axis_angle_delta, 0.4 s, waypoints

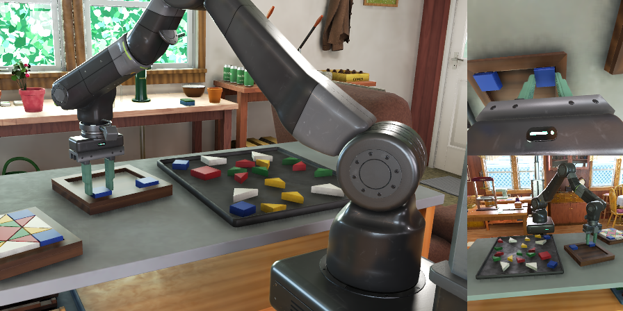R 618 300 908, 0 0 -100, -21 98 0, 40. Base. Camera -445 547 1278, 84 -47 -26, -48 -87 2

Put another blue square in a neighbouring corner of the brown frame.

position: -0.1 0.0 -0.2; rotation: 0.03 0.92 -0.40 0.1; gripper: 5.5
base: -0.1 0.0 0.0
